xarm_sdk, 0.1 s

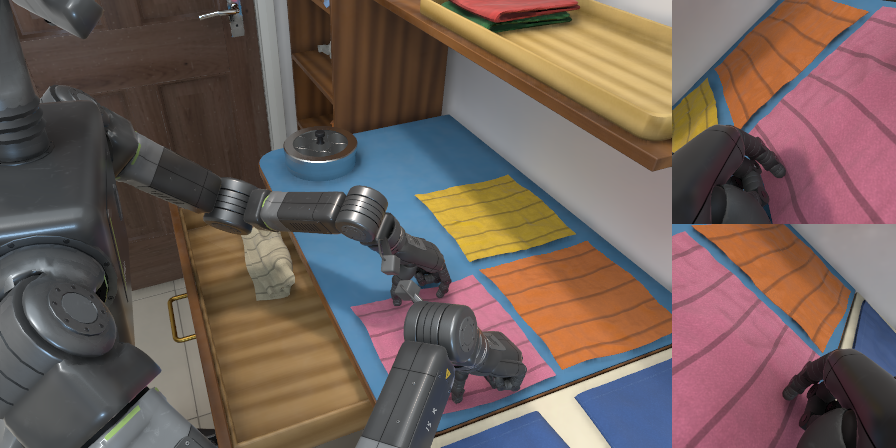R 544 -197 775, 1 0 -100, 99 14 1, 47, tips 14 3 125, 15 87 126, 7 44 74, -10 40 66, -21 40 59. L 544 5 774, 1 0 -100, -99 13 -1, 45, tips 15 -4 124, 15 -85 125, 6 -44 74, -10 -40 66, -21 -39 60. Base. Camera 189 -597 1470, 25 75 -61, 94 -33 -3
right.set_servo_cartesian([544.4, -196.9, 774.9, 179.3, 0.3, 97.8])
right.set_gripper_position(415)
right.move_thumb(14.5, 3.5, 124.6)
right.move_index(15.1, 87.0, 125.9)
right.move_middle(6.7, 43.7, 73.7)
right.move_ring(-9.9, 40.1, 65.8)
right.move_little(-21.1, 39.5, 59.2)
left.set_servo_cartesian([543.9, 5.5, 774.3, -179.3, 0.0, -97.7])
left.set_gripper_position(402)
left.move_thumb(15.3, -3.7, 124.0)
left.move_index(15.0, -84.8, 125.3)
left.move_middle(6.3, -43.6, 74.4)
left.move_ring(-10.0, -40.2, 65.8)
left.move_little(-20.7, -39.0, 59.7)
base.move(0.0, 0.0, 0.0)

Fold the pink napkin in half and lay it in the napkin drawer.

right.set_servo_cartesian([547.7, -197.4, 773.9, 179.1, 0.3, 97.8])
right.set_gripper_position(288)
right.move_thumb(15.5, 14.5, 124.6)
right.move_index(15.1, 78.0, 125.9)
right.move_middle(6.7, 43.7, 73.8)
right.move_ring(-10.0, 39.6, 65.9)
right.move_little(-20.8, 39.5, 59.3)
left.set_servo_cartesian([547.2, 6.0, 773.5, -178.9, 0.1, -97.7])
left.set_gripper_position(306)
left.move_thumb(15.3, -4.7, 124.0)
left.move_index(15.0, -72.8, 125.3)
left.move_middle(5.5, -43.5, 74.2)
left.move_ring(-10.0, -40.2, 65.5)
left.move_little(-21.2, -39.2, 59.5)
base.move(-0.1, 0.2, 0.0)
